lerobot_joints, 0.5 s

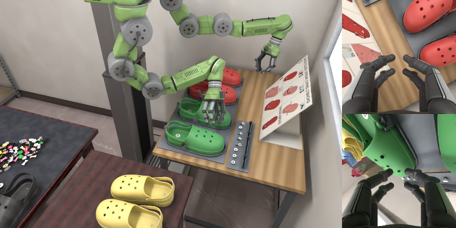R joints -35 -28 59 75 21 -152 20, 406 -160 111, 18 -63 -76, 51 72 -48, 24, tips 18 -20 147, 18 20 147, -18 20 147, -18 -20 147. L joints 17 31 49 17 73 -148 20, 572 290 151, -21 -28 -94, -88 46 6, 16, tips 18 16 147, 18 -16 146, -18 -16 147, -18 16 147. Torso joints 708. Base. Camera 534 -1012 898, -28 70 -66, 94 34 -3
{"right_j1.pos": -34.7, "right_j2.pos": -28.4, "right_j3.pos": 59.1, "right_j4.pos": 75.2, "right_j5.pos": 20.8, "right_j6.pos": -151.7, "right_j7.pos": 20.0, "right_grip.pos": 19, "right_thumb_x.pos": 18.4, "right_thumb_y.pos": -20.0, "right_thumb_z.pos": 146.9, "right_index_x.pos": 18.4, "right_index_y.pos": 20.1, "right_index_z.pos": 146.8, "right_middle_x.pos": -18.4, "right_middle_y.pos": 19.6, "right_middle_z.pos": 147.0, "right_ring_x.pos": -18.4, "right_ring_y.pos": -20.2, "right_ring_z.pos": 146.5, "left_j1.pos": 16.6, "left_j2.pos": 30.9, "left_j3.pos": 48.5, "left_j4.pos": 17.2, "left_j5.pos": 73.0, "left_j6.pos": -147.7, "left_j7.pos": 19.6, "left_grip.pos": 12, "left_thumb_x.pos": 18.4, "left_thumb_y.pos": 15.7, "left_thumb_z.pos": 146.8, "left_index_x.pos": 18.4, "left_index_y.pos": -15.8, "left_index_z.pos": 146.4, "left_middle_x.pos": -18.4, "left_middle_y.pos": -16.2, "left_middle_z.pos": 146.6, "left_ring_x.pos": -18.4, "left_ring_y.pos": 16.4, "left_ring_z.pos": 146.7, "t1.pos": 708.3, "forward.pos": 0.0, "left.pos": 0.0, "turn_left.pos": 0.0}

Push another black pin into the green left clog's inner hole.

{"right_j1.pos": -32.5, "right_j2.pos": -15.7, "right_j3.pos": 46.7, "right_j4.pos": 71.4, "right_j5.pos": 3.1, "right_j6.pos": -142.8, "right_j7.pos": -25.7, "right_grip.pos": 19, "right_thumb_x.pos": 18.4, "right_thumb_y.pos": -20.1, "right_thumb_z.pos": 146.9, "right_index_x.pos": 18.4, "right_index_y.pos": 20.3, "right_index_z.pos": 146.7, "right_middle_x.pos": -18.4, "right_middle_y.pos": 19.7, "right_middle_z.pos": 147.0, "right_ring_x.pos": -18.4, "right_ring_y.pos": -20.3, "right_ring_z.pos": 146.5, "left_j1.pos": 16.6, "left_j2.pos": 30.9, "left_j3.pos": 48.6, "left_j4.pos": 17.1, "left_j5.pos": 73.1, "left_j6.pos": -147.8, "left_j7.pos": 19.6, "left_grip.pos": 12, "left_thumb_x.pos": 18.4, "left_thumb_y.pos": 15.7, "left_thumb_z.pos": 146.9, "left_index_x.pos": 18.4, "left_index_y.pos": -16.4, "left_index_z.pos": 146.9, "left_middle_x.pos": -18.4, "left_middle_y.pos": -16.1, "left_middle_z.pos": 146.7, "left_ring_x.pos": -18.4, "left_ring_y.pos": 16.3, "left_ring_z.pos": 146.7, "t1.pos": 708.4, "forward.pos": -0.1, "left.pos": 0.0, "turn_left.pos": 0.0}
